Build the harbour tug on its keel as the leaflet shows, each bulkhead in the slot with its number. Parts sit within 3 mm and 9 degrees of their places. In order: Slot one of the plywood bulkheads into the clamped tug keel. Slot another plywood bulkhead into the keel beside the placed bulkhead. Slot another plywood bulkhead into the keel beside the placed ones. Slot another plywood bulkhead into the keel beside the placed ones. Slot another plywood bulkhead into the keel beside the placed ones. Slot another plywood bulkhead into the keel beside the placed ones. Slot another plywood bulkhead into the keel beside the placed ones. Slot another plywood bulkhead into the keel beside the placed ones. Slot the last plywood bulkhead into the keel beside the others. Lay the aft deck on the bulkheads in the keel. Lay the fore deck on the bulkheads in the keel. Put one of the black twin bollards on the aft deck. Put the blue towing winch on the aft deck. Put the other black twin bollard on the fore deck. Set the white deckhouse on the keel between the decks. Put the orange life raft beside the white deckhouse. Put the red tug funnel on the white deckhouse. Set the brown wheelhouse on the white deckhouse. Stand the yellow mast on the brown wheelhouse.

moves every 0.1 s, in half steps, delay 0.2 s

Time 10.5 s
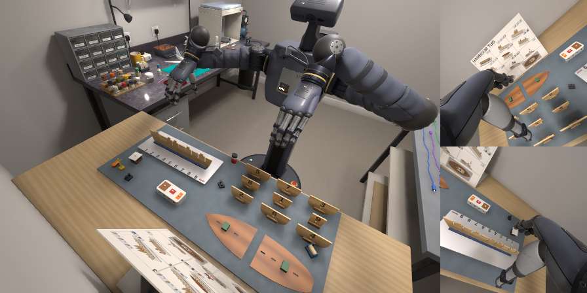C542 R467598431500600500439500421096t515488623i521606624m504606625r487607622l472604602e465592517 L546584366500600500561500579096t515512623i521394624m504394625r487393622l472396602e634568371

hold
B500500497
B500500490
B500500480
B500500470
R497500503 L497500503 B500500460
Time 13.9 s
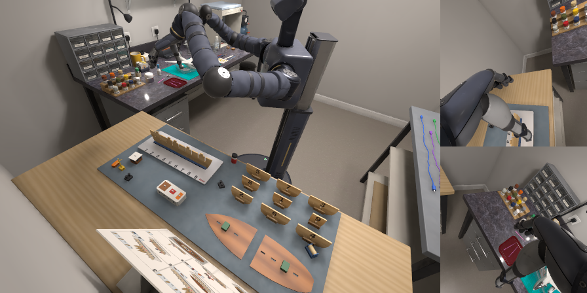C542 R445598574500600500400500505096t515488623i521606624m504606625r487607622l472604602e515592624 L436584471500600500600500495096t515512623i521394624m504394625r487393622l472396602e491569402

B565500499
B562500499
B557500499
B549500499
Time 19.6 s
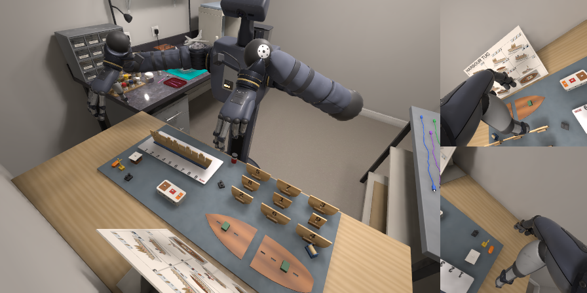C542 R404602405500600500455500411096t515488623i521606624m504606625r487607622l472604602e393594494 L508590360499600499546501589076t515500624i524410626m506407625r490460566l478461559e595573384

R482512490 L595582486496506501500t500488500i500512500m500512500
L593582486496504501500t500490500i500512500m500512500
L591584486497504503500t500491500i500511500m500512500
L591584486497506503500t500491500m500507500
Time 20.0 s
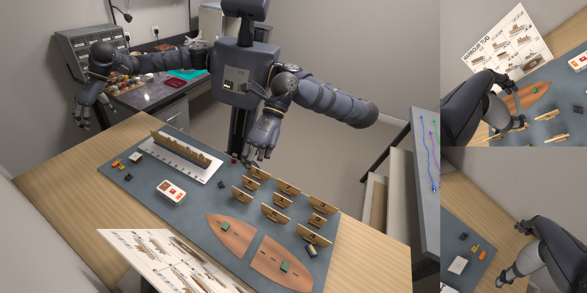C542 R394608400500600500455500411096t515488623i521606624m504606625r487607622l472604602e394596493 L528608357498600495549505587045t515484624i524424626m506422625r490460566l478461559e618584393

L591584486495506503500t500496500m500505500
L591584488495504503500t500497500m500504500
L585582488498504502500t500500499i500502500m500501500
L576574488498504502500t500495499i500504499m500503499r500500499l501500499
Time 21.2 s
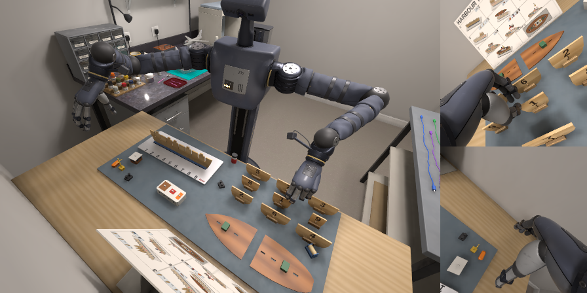C542 R394608400500600500455500411096t515488623i521606624m504606625r487607622l472604602e394596493 L566644351493599490555512583005t516461621i523441624m506441623r490460563l479461557e647587424

L497534503r500500501l500500501
L498528502r500500501l500500501
L500516500i500499500
hold
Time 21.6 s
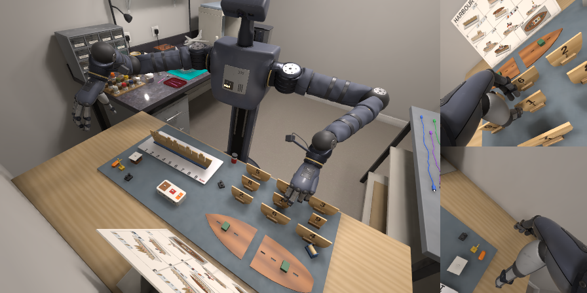C542 R394608400500600500455500411096t515488623i521606624m504606625r487607622l472604602e394596493 L566648352493599490555512583018t515470624i524436625m507436625r490460565l479461559e646587423

hold
L500500500
hold
Lt500496500i500504500m500505500
hold
Lt500496500i500504500m500505500
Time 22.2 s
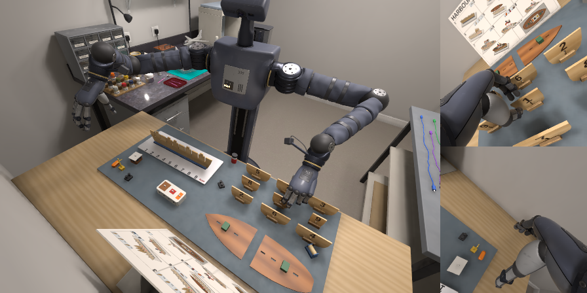C542 R394608400500600500455500411096t515488623i521606624m504606625r487607622l472604602e394596493 L566650352493599490555512583019t515470624i524436625m507436625r490460566l479461559e646588422

Lt500496500i500504500m500506500
Li500504500m500505500
Lt500497500i500505500m500506500
Lt500496500i500505500m500505500
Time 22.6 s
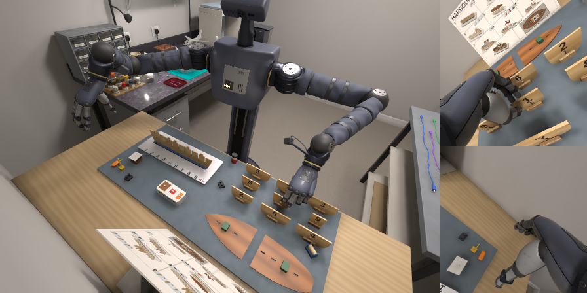C542 R394608400500600500455500411096t515488623i521606624m504606625r487607622l472604602e394596493 L566650352493599490555512583008t515465624i524441625m507443626r490460566l479461559e646588422

Lt500496500i500505500
Lt500501500i500505500m499501499
Lt500496499i499501499m499504498
Lt501491497i498502499m499506497r500500498l500500498
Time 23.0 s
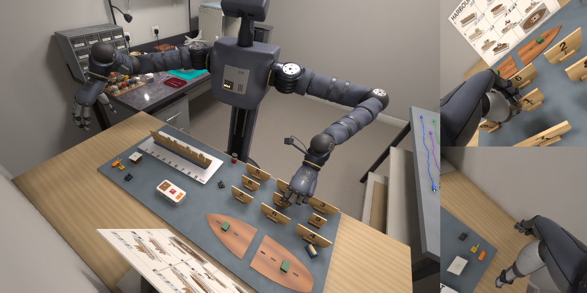C542 R394608400500600500455500411096t515488623i521606624m504606625r487607622l472604602e394596493 L566650352493599490555512583001t515463625i524446625m507447626r490460566l479461559e646588422

Lt502484494i498503497m499508496r500500497
L500496500i499505498l501500497
L500480500t501486495m499508496r500500497
L495458503m500509496r500500497l501499497
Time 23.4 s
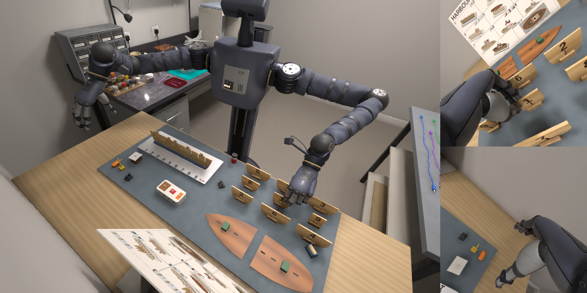C542 R394608400500600500455500411096t515488623i521606624m504606625r487607622l472604602e394596493 L566650352493599490555512583000t515462624i523447625m506448626r490460564l479461558e646588422

L481432512500504500500
L462418522500512500500r500500497l500500498
L432426538500522500500m499508496r500500497l500500498
L409440551500530500500
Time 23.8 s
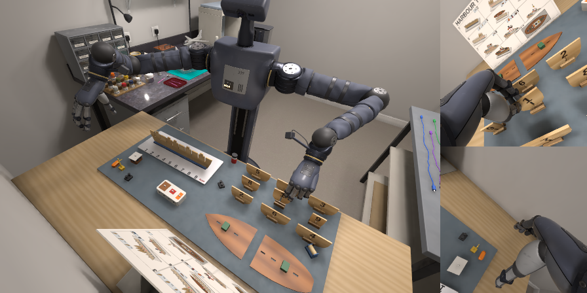C542 R394608400500600500455500411096t515488623i521606624m504606625r487607622l472604602e394596493 L564641353493599490556512582000t515462624i524447625m507448626r490460561l479460555e646587423

L395452556500534500500e462508442
L393462558502534500500r499499498l500499498e451506434
L390470561502534500500e442502430
L390476561500536500500
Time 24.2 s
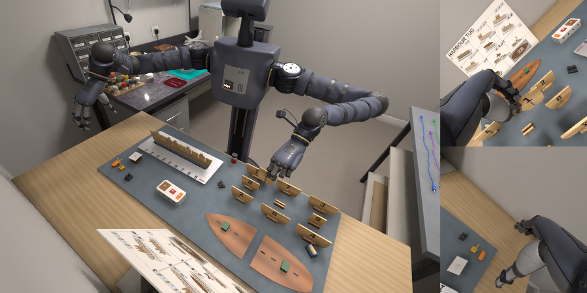C542 R394608400500600500455500411096t515488623i521606624m504606625r487607622l472604602e394596493 L546627362491599491572512569000t516462624i524447625m507449626r491460558l479460553e641588415

L390478561500536500500t500487495r500498499l500499499
L388482561500534500500
L388484561500534500500
L388488561500536500500
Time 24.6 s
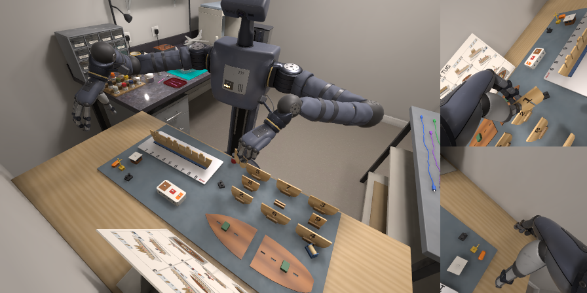C542 R394608400500600500455500411096t515488623i521606624m504606625r487607622l472604602e394596493 L521622375490599494587512548000t516462624i524447625m507449626r490459556l478459551e627589399

L388490563502536502500e392496451
L389492563502536502500
L389494563500536502500
L388498563500536502500
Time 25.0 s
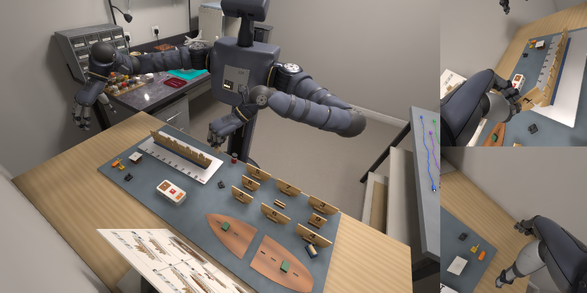C542 R394608400500600500455500411096t515488623i521606624m504606625r487607622l472604602e394596493 L497619389489599497597511523000t516462624i524447625m507449626r490458556l478458551e604589386

L388500561500536500500
L388502561500534500500e380500498
L388504561500534502500e381502508
L388508561500536502500e377504520
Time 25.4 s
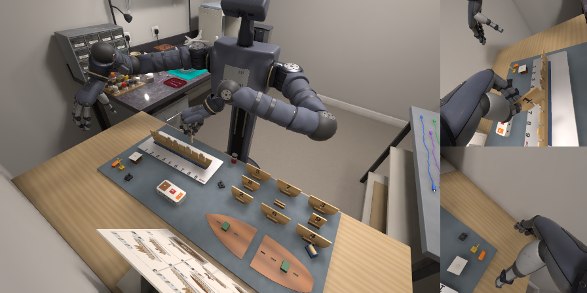C542 R394608400500600500455500411096t515488623i521606624m504606625r487607622l472604602e394596493 L472618402489599501599511496000t516462624i524447625m507449626r490458556l478458551e577590380

L390514561502536502500
L390518559500534502500
L397526557500532502500
L411532550500528502500e407508549
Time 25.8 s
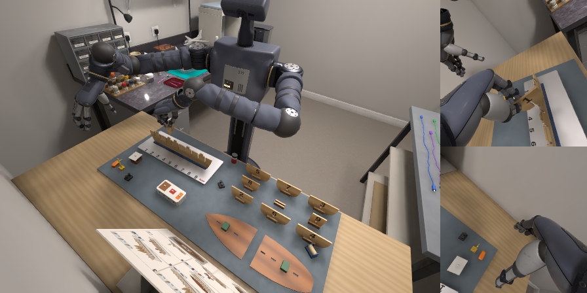C542 R394608400500600500455500411096t515488623i521606624m504606625r487607622l472604602e394596493 L447620415489599504594511469000t516462624i524447625m507449626r490458556l478458551e550591384

L439530534500520502500e439492535
L465522517500510502500e467490521
L487512503e488496508
Le500500500
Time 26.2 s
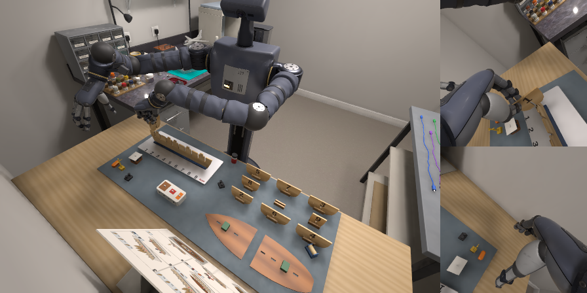C542 R394608400500600500455500411096t515488623i521606624m504606625r487607622l472604602e394596493 L427627427491599506585511449000t516462624i524447625m507449626r490458556l478458551e528592395

L501500496
Lt499487496r500499500
L500500500500502500500
L500502500500506502500e500498500
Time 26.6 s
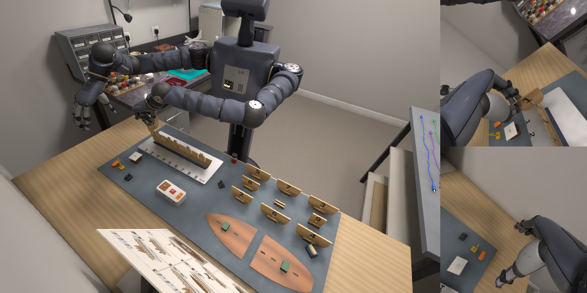C542 R394608400500600500455500411096t515488623i521606624m504606625r487607622l472604602e394596493 L426628427490599506585512449000t516462624i524447625m507449626r490458556l478458551e528591395

L500506500500510502500e498498502
L500506498500514502500e500500502
L500506500500512502500e500500502
L500506500500508502500e500492500
